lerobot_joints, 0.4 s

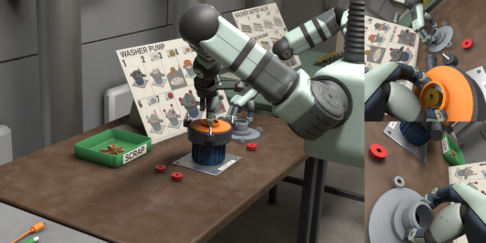R joints 139 53 17 111 15 -22 -93, 458 -249 37, -2 1 -100, 47 88 0, 37, tips 13 14 104, 20 64 105, 5 64 105, -8 36 47. L joints 132 28 55 120 27 -7 -55, 428 8 121, -2 -1 -100, -47 88 0, 45, tips 12 -9 105, 20 -67 106, 5 -67 105, -9 -36 47. Torso joints 657. Base. Camera -331 1405 643, 49 -81 -32, -85 -53 3
{"right_j1.pos": 139.0, "right_j2.pos": 52.9, "right_j3.pos": 17.3, "right_j4.pos": 111.3, "right_j5.pos": 14.6, "right_j6.pos": -22.5, "right_j7.pos": -93.3, "right_grip.pos": 46, "right_thumb_x.pos": 12.6, "right_thumb_y.pos": 14.3, "right_thumb_z.pos": 104.4, "right_index_x.pos": 19.8, "right_index_y.pos": 64.1, "right_index_z.pos": 105.3, "right_middle_x.pos": 4.9, "right_middle_y.pos": 64.0, "right_middle_z.pos": 105.0, "right_ring_x.pos": -8.5, "right_ring_y.pos": 36.2, "right_ring_z.pos": 46.8, "left_j1.pos": 131.7, "left_j2.pos": 27.9, "left_j3.pos": 55.1, "left_j4.pos": 119.7, "left_j5.pos": 27.2, "left_j6.pos": -6.9, "left_j7.pos": -55.0, "left_grip.pos": 56, "left_thumb_x.pos": 12.3, "left_thumb_y.pos": -9.1, "left_thumb_z.pos": 104.6, "left_index_x.pos": 20.3, "left_index_y.pos": -66.6, "left_index_z.pos": 105.7, "left_middle_x.pos": 5.3, "left_middle_y.pos": -67.4, "left_middle_z.pos": 104.6, "left_ring_x.pos": -9.1, "left_ring_y.pos": -36.0, "left_ring_z.pos": 46.7, "t1.pos": 657.3, "forward.pos": 0.0, "left.pos": 0.0, "turn_left.pos": 0.0}

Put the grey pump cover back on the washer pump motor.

{"right_j1.pos": 147.0, "right_j2.pos": 51.4, "right_j3.pos": 18.6, "right_j4.pos": 114.0, "right_j5.pos": 18.2, "right_j6.pos": -25.5, "right_j7.pos": -87.8, "right_grip.pos": 28, "right_thumb_x.pos": 13.5, "right_thumb_y.pos": 29.3, "right_thumb_z.pos": 101.9, "right_index_x.pos": 18.9, "right_index_y.pos": 55.8, "right_index_z.pos": 104.2, "right_middle_x.pos": 4.9, "right_middle_y.pos": 56.8, "right_middle_z.pos": 103.1, "right_ring_x.pos": -8.5, "right_ring_y.pos": 36.2, "right_ring_z.pos": 46.8, "left_j1.pos": 131.8, "left_j2.pos": 27.9, "left_j3.pos": 55.1, "left_j4.pos": 119.8, "left_j5.pos": 27.3, "left_j6.pos": -6.9, "left_j7.pos": -55.0, "left_grip.pos": 57, "left_thumb_x.pos": 12.4, "left_thumb_y.pos": -7.9, "left_thumb_z.pos": 104.5, "left_index_x.pos": 20.3, "left_index_y.pos": -67.6, "left_index_z.pos": 105.6, "left_middle_x.pos": 5.3, "left_middle_y.pos": -68.3, "left_middle_z.pos": 104.5, "left_ring_x.pos": -8.6, "left_ring_y.pos": -35.5, "left_ring_z.pos": 47.1, "t1.pos": 657.3, "forward.pos": -0.1, "left.pos": 0.1, "turn_left.pos": 0.0}
